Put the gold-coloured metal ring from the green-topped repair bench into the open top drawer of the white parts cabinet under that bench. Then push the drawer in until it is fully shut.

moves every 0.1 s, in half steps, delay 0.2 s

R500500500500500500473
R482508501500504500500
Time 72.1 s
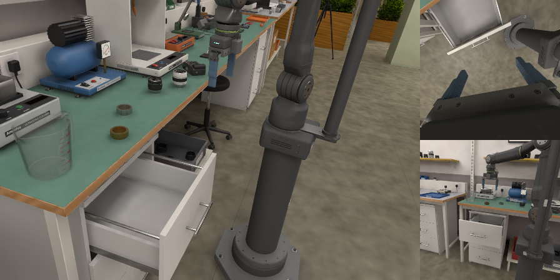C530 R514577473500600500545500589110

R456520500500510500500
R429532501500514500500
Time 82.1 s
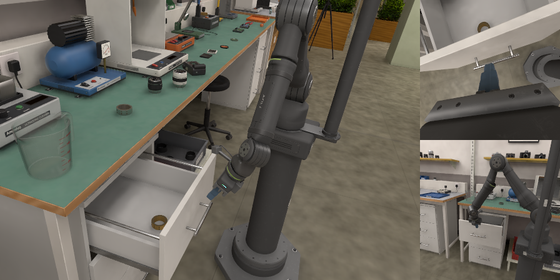C530 R513672449451586516536503593000

R450516519507496510500
R451504515504496506500
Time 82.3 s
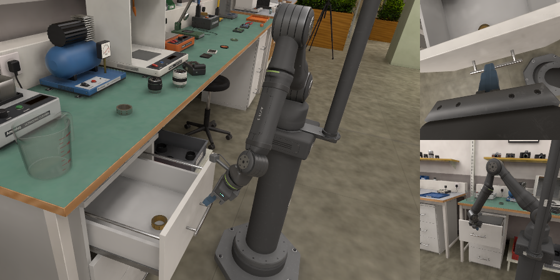C530 R508677451446582518532501595000

R443500518503498508500
R430500523504500511500
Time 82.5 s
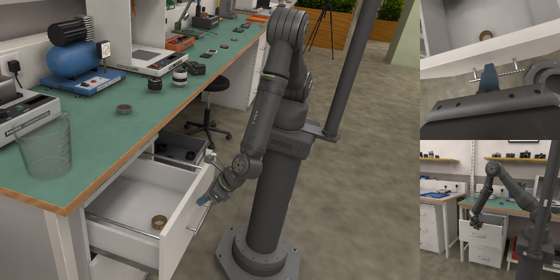C530 R505677452444581518531500595000

R417500528505500513500
R409498531504500515500
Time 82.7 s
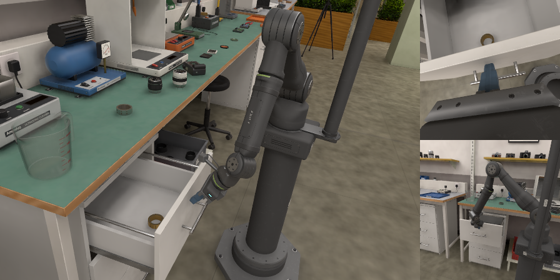C530 R496677455441578519531500595000

R405498532504500515500
R402500533506500516500
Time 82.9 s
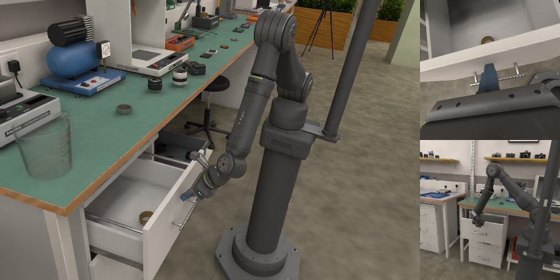C530 R487677458437575521531500595000

R402500533505500518500
R407500531505500518500
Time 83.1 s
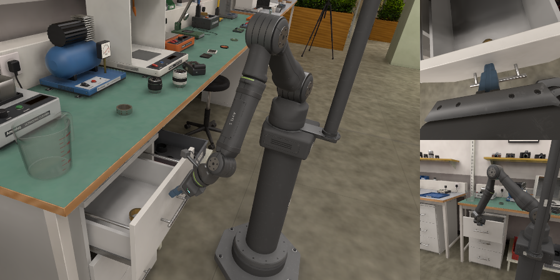C530 R476677461433571522531500595000

R412498530504500515500
R415498528503500512500
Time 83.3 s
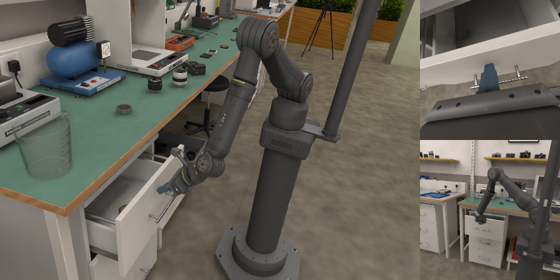C530 R466677465428566523531500595000

R427500526504500511500
R438500520503500508500
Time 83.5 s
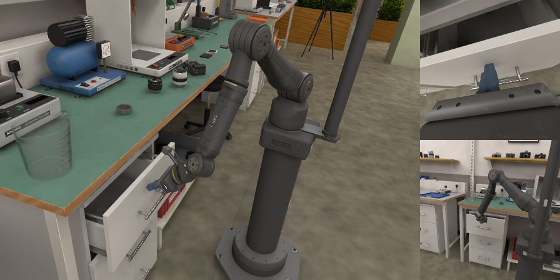C530 R457677468426562524531500595000

R453500516
R462500511
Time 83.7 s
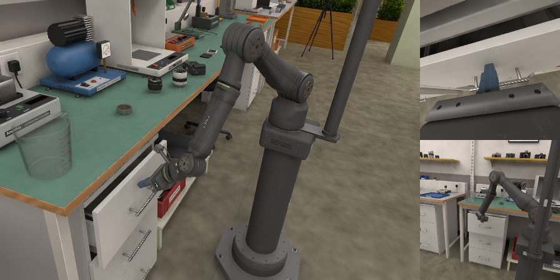C530 R452677470424560525531500595000

R471500511
R476500509
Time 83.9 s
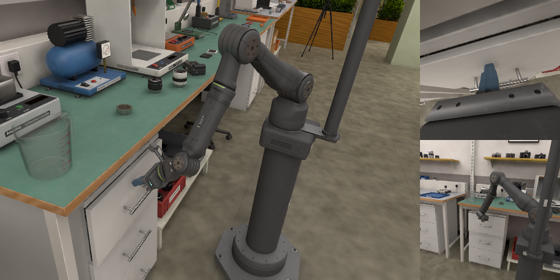C530 R446677471423559525531500595000

R485500504
R490500502
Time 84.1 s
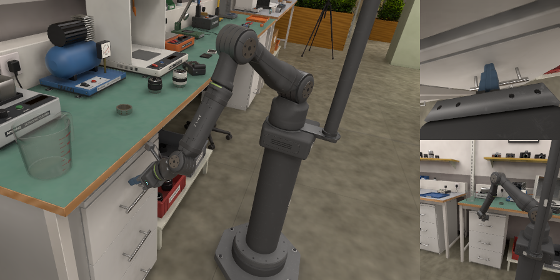C530 R444677472424559525531500595000

hold
R490500502501500503500
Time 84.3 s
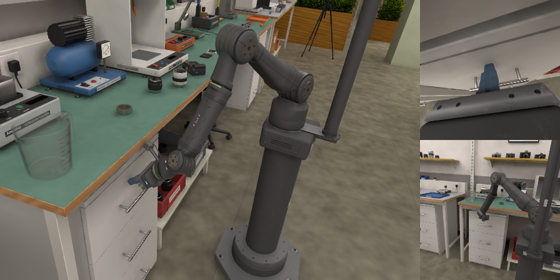C530 R444677472424560525531500595000

hold
hold
R519492493
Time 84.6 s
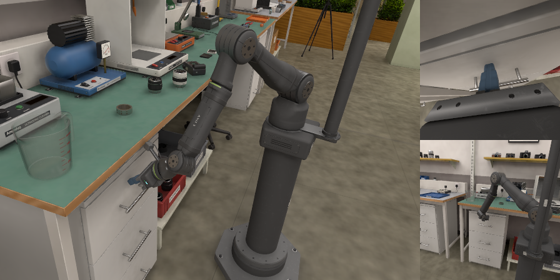C530 R444677472423559525531500595000

R548480482500500500540
R580472473500500500540
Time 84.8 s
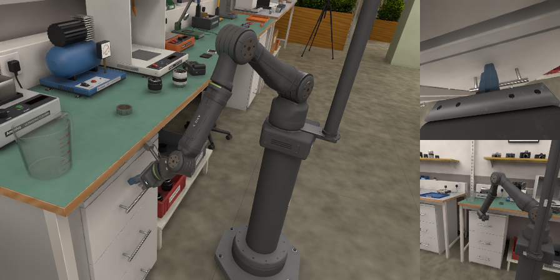C530 R445676472423559525531500595000

R593470469500500500540
R588472470500500500540
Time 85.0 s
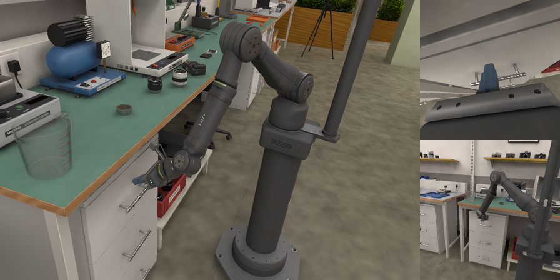C530 R453674469423559525531500595000

R570478477500500500540
R541488488500500500540
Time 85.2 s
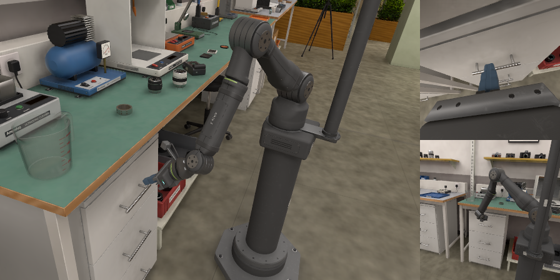C530 R461671467423559525531500595003

R513496495500500500540
R500502500500500500540
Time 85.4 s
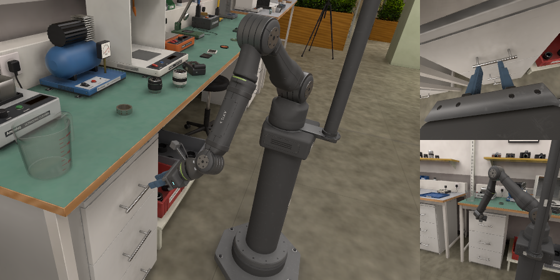C530 R468669464423559525531500595054

R500500500500500500535
hold
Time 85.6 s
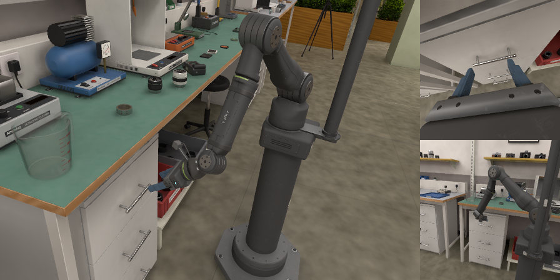C530 R468669464423559525531500595095

hold
hold
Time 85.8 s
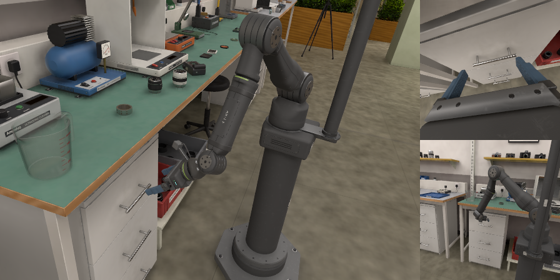C530 R468669464423559525531500595110

hold
hold
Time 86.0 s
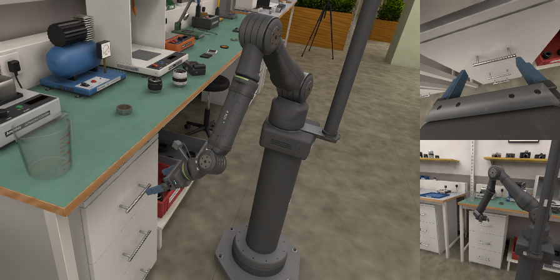C530 R468669464423559525531500595110

hold
hold
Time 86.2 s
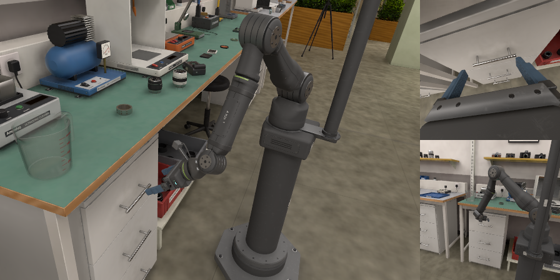C530 R468669464423559525531500595110

hold
hold
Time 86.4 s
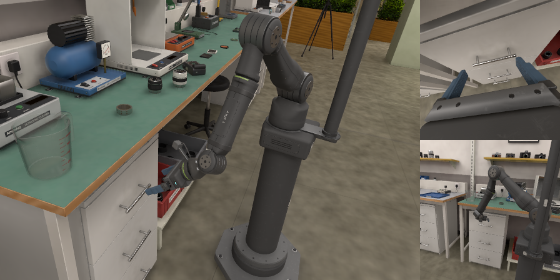C530 R468669464423559525531500595110

hold
hold
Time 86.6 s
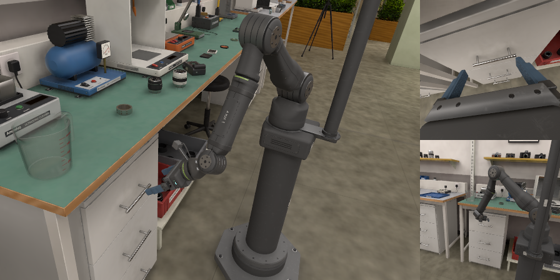C530 R468669464423559525531500595110

done
